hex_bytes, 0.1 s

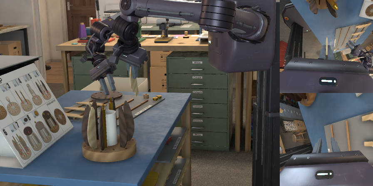R -141 445 1890, 30 79 -53, -72 55 43, 31. L -34 319 1589, 8 83 55, -80 -28 53, 4. Base. Camera 574, -1 24 97, 100 4 0

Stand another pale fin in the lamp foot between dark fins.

7A987A7DC7867D792EB8F8917277A283C8AB700FFD800800800
